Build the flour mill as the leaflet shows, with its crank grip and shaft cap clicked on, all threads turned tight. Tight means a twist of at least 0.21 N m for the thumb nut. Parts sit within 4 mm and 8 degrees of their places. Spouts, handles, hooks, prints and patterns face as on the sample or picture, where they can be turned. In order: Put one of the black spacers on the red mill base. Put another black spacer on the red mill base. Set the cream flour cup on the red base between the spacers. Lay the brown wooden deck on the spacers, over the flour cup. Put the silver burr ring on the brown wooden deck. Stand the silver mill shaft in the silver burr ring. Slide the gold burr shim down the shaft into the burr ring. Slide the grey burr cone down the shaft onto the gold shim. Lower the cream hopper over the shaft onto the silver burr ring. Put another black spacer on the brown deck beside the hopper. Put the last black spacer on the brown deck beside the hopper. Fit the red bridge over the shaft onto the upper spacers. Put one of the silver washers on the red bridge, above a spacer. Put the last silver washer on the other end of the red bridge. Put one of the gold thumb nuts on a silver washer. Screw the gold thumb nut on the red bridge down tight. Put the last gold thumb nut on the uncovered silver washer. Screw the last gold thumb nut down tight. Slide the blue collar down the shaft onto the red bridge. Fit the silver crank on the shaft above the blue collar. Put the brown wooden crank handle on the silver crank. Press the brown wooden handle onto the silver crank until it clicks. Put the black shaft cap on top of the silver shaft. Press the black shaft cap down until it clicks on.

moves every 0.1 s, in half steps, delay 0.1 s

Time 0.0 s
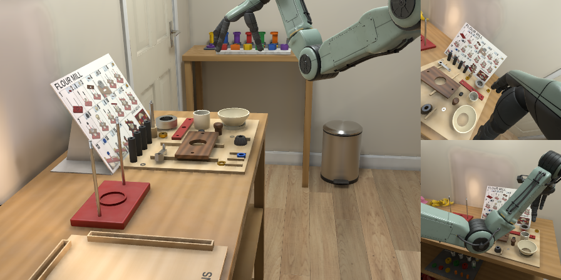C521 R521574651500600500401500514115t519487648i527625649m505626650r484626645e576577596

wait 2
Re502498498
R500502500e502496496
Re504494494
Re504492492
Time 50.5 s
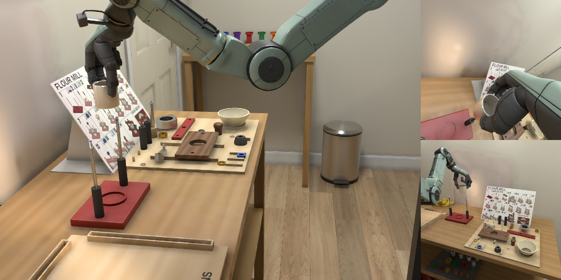C521 R436574527500600500443500582050t520522648i530591650m508591650r487551568e529561519

R499558458500498500500
R500562470
R499560478
R499558486
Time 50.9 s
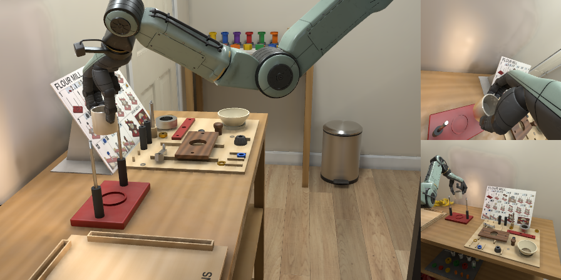C521 R436587518501600501442500582050t520522648i530591650m508591650r487551568e533564514

R501558490t500513498
R502558494
R500554496
R500554498
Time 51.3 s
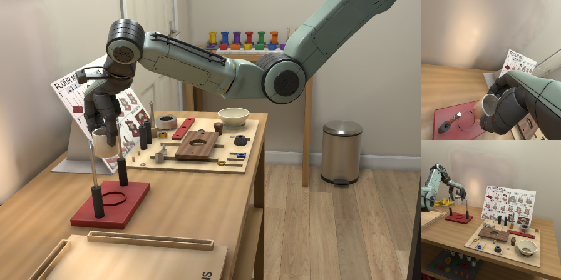C521 R436600516501600500442500582050t520522648i530591650m508591650r487551568e536567514

R502552500
R502552500
R500552500
R500552500
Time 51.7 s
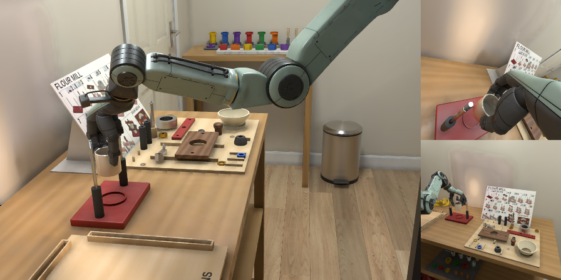C521 R436612516501600500442500582050t520522648i530591650m508591650r487551568e538570514

R500550500
R502544500
R502532500
R500518502t499513498m501494498
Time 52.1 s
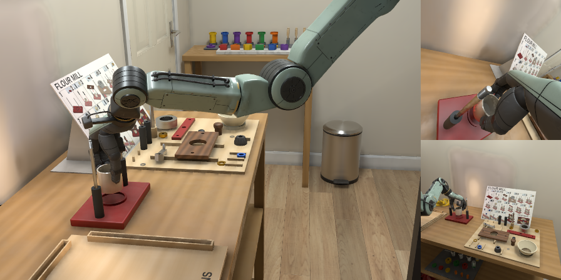C521 R436623516501600500442500582050t520522648i530591650m508591650r487551568e540571515

hold
hold
hold
hold
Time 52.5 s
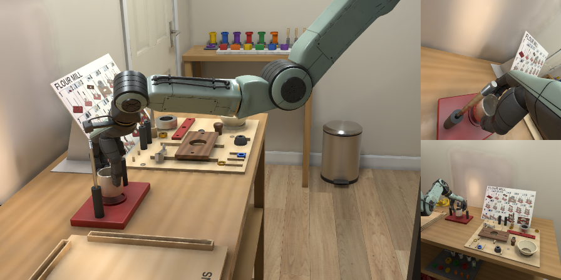C521 R435624516500600500442500582050t519522648i531591650m509592649r487551568e540571515

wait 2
R500508500498500502500
R500518500
R500520500500500502500
R500516500t502512498
